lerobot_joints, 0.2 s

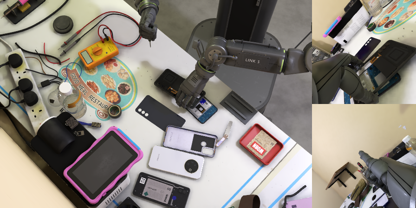R joints 15 80 -70 132 87 52 48, 387 -186 227, 42 90 11, 89 -43 15, 0, tips 59 78 67, 19 36 49, 5 34 43, -10 34 39, -23 30 41. L joints 52 15 -88 99 19 -69 63, 452 -78 26, 2 1 -100, -89 46 -1, 73, tips 13 3 104, 18 -84 105, 3 -82 105, -11 -81 102, -23 -76 91. Torso joints 718. Base. Camera 1045 67 1380, -36 -16 -92, -34 94 -3
{"right_j1.pos": 14.6, "right_j2.pos": 80.5, "right_j3.pos": -69.5, "right_j4.pos": 131.9, "right_j5.pos": 86.5, "right_j6.pos": 52.1, "right_j7.pos": 47.7, "right_grip.pos": 0, "right_thumb_x.pos": 58.8, "right_thumb_y.pos": 77.6, "right_thumb_z.pos": 67.2, "right_index_x.pos": 19.2, "right_index_y.pos": 35.7, "right_index_z.pos": 49.2, "right_middle_x.pos": 4.9, "right_middle_y.pos": 34.5, "right_middle_z.pos": 43.3, "right_ring_x.pos": -10.0, "right_ring_y.pos": 33.5, "right_ring_z.pos": 39.0, "right_little_x.pos": -23.5, "right_little_y.pos": 30.3, "right_little_z.pos": 40.9, "left_j1.pos": 52.2, "left_j2.pos": 15.3, "left_j3.pos": -88.0, "left_j4.pos": 98.7, "left_j5.pos": 19.0, "left_j6.pos": -68.6, "left_j7.pos": 63.2, "left_grip.pos": 91, "left_thumb_x.pos": 12.6, "left_thumb_y.pos": 2.7, "left_thumb_z.pos": 104.0, "left_index_x.pos": 17.6, "left_index_y.pos": -84.3, "left_index_z.pos": 104.9, "left_middle_x.pos": 3.3, "left_middle_y.pos": -81.6, "left_middle_z.pos": 105.3, "left_ring_x.pos": -10.8, "left_ring_y.pos": -80.5, "left_ring_z.pos": 102.0, "left_little_x.pos": -23.1, "left_little_y.pos": -76.5, "left_little_z.pos": 91.2, "t1.pos": 717.6, "forward.pos": 0.0, "left.pos": 0.0, "turn_left.pos": 0.0}

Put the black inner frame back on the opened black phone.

{"right_j1.pos": 14.6, "right_j2.pos": 80.4, "right_j3.pos": -69.5, "right_j4.pos": 131.9, "right_j5.pos": 86.6, "right_j6.pos": 52.0, "right_j7.pos": 47.6, "right_grip.pos": 0, "right_thumb_x.pos": 54.1, "right_thumb_y.pos": 80.6, "right_thumb_z.pos": 67.1, "right_index_x.pos": 18.7, "right_index_y.pos": 37.0, "right_index_z.pos": 47.0, "right_middle_x.pos": 4.7, "right_middle_y.pos": 36.8, "right_middle_z.pos": 44.1, "right_ring_x.pos": -10.1, "right_ring_y.pos": 34.9, "right_ring_z.pos": 39.0, "right_little_x.pos": -23.6, "right_little_y.pos": 30.9, "right_little_z.pos": 39.9, "left_j1.pos": 52.8, "left_j2.pos": 17.5, "left_j3.pos": -87.6, "left_j4.pos": 99.0, "left_j5.pos": 21.5, "left_j6.pos": -65.3, "left_j7.pos": 60.7, "left_grip.pos": 72, "left_thumb_x.pos": 12.8, "left_thumb_y.pos": -12.7, "left_thumb_z.pos": 105.0, "left_index_x.pos": 17.4, "left_index_y.pos": -74.3, "left_index_z.pos": 106.7, "left_middle_x.pos": 3.3, "left_middle_y.pos": -79.1, "left_middle_z.pos": 105.4, "left_ring_x.pos": -10.8, "left_ring_y.pos": -78.7, "left_ring_z.pos": 102.2, "left_little_x.pos": -23.6, "left_little_y.pos": -78.6, "left_little_z.pos": 90.0, "t1.pos": 717.6, "forward.pos": 0.0, "left.pos": -0.2, "turn_left.pos": 0.0}
